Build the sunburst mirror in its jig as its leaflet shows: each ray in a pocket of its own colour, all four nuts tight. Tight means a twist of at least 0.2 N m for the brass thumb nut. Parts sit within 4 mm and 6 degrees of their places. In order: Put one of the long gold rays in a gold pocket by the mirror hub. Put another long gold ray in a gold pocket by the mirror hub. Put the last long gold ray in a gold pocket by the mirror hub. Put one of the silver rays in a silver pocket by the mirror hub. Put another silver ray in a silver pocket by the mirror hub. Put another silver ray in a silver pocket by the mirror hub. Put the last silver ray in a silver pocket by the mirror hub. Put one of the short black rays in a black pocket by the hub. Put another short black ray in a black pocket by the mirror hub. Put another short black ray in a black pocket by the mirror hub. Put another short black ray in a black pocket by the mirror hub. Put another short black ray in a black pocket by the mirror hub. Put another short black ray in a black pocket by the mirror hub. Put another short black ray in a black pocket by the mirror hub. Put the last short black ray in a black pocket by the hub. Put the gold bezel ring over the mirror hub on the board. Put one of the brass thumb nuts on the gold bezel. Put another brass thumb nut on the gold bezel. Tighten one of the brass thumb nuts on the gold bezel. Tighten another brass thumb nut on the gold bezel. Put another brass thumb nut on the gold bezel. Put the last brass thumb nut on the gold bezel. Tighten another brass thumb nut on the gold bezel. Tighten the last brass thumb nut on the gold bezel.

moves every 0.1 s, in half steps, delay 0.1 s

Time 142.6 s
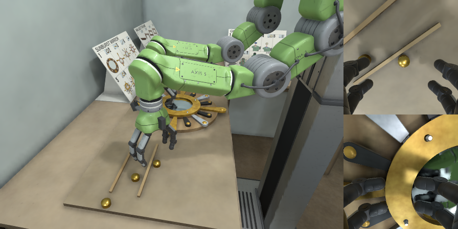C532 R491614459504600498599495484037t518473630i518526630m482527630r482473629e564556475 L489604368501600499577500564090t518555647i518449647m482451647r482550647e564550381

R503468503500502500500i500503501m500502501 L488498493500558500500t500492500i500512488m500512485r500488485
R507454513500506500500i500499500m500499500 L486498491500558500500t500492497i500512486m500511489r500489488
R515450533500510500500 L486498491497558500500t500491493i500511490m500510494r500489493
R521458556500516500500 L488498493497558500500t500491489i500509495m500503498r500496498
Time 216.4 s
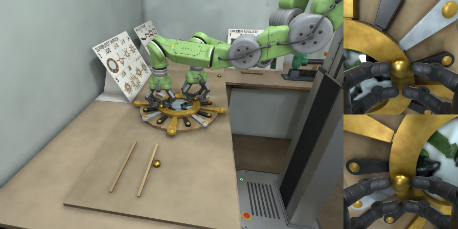C532 R528612469498600506403500476023t518480631i518520631m482508631r482491631e602565487 L490611452501600507400500508024t519521631i518480631m482491631r482509631e562544420

R504498501500514500500t500505499i500494498m500496497r500504497 L506498499500514500500t500491497i500511495m500508495r500492495
R504498501500526500500t500512495i500485492m500487490r500513490 L506498499500526500500t500486493i500520489m500516488r500484488
R507498501500532500500t500517491i500477486m500479483r500520484 L508498499500532500500t500485491i500522486m500518485r500482485
R507498501500532500500t500517490i500476485m500479483r500521484 L507498498502532501500i500522486m500519485r500481485
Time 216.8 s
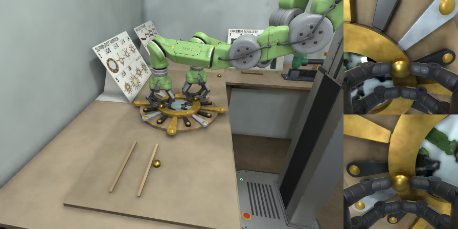C532 R528612469499600507401500486019t518482631i518518630m482505630r482494630e602565487 L491612452501600507401500517019t519517630i518482631m482494630r482506630e562544419

R506498499500532500500t500518489i500475485m500478484r500522484 L507496498502532501500t499485491i500522486
R506496499502532501500 L507496498500532500500t499485490i500524485m500521484r500480484
R506496499502534501500 L507496498499534502500
R507498498500534500500m500478483 L507496498499534502500i500523485m500519485
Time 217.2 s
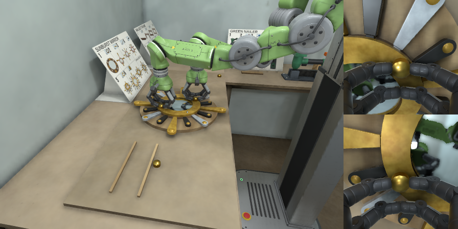C532 R530612469500600507400500509017t518483631i518517630m482505629r482495629e602566486 L492612452503600507408500539017t518517630i518483630m482495629r482505629e562545419

R507496498500534500500 L507496498500534500500
R507498498500534500500 L508496499500534500500
R507498498499534502500 L508496499500534500500
R505498497499532502500 L509496502500532500500
